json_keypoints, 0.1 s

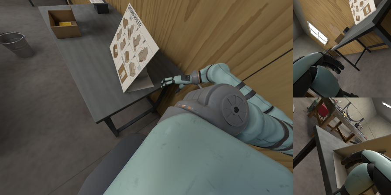R 177 -402 893, 23 13 -97, 84 48 26, 76, tips 13 -5 104, 18 83 105, 3 84 105. L 288 292 812, 32 -27 -91, -70 58 -42, 59, tips 13 -3 104, 18 -75 105, 4 -75 105. Base. Head -52 53. Camera 134 -58 1287, 21 -47 -85, -77 -62 15
{"right": {"points": [150.3, -417.2, 1009.1, 137.5, -425.1, 880.8, 217.5, -378.9, 905.7], "thumb": [12.8, -4.8, 104.4], "index": [18.0, 83.3, 105.0], "middle": [3.2, 83.7, 105.1]}, "left": {"points": [249.8, 324.2, 921.2, 260.7, 314.7, 795.7, 315.9, 268.4, 829.1], "thumb": [12.7, -3.3, 104.5], "index": [17.7, -75.4, 105.1], "middle": [3.6, -75.2, 105.5]}, "base": [0.0, 0.0, 0.000], "head": [-0.901, 0.920]}

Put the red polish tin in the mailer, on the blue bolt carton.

{"right": {"points": [167.0, -429.9, 1008.5, 151.5, -435.8, 880.4, 235.0, -395.5, 904.1], "index": [18.0, 83.5, 104.9], "middle": [3.2, 83.9, 105.1]}, "left": {"points": [249.6, 324.5, 920.2, 260.3, 314.9, 794.6, 315.5, 268.7, 827.9], "thumb": [12.8, -3.0, 104.5], "index": [17.6, -75.6, 105.1], "middle": [3.7, -74.7, 105.1]}}
